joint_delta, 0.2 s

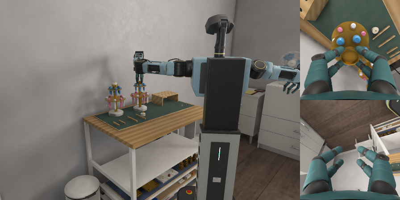R joints -43 78 54 74 -82 82 37, 400 -626 215, 37 18 -91, -45 90 0, 34, tips 18 -25 131, 19 25 131, -19 25 131, -19 -25 131. L joints 86 74 -74 70 84 -100 -3, 468 545 257, 0 1 -100, -100 -3 0, 24, tips 20 20 129, 19 -21 130, -19 -21 130, -19 20 130. Torso joints 735. Base. Camera -1276 296 606, 96 9 -28, 9 -100 0

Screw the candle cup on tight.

R500500500501500500501499t500500500i500500500m500500500r500500500 L493498501498499502320485t499482493i501532484m502532484r501468484 B500500500
